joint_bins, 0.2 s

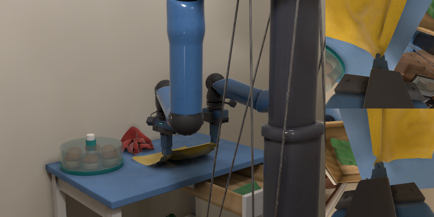R joints -10 -5 108 0 -101 -90, 401 -160 901, 2 0 -100, 99 17 2, 2. L joints -24 -4 106 0 -100 -58, 387 79 902, 3 -1 -100, -99 -14 -3, 2. Torso joints 794. Base. Camera -984 1012 1401, 81 -55 -20, -56 -83 -3

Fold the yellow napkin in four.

126 130 139 126 119 141 7 131 128 141 126 120 116 9 128 128 128 128
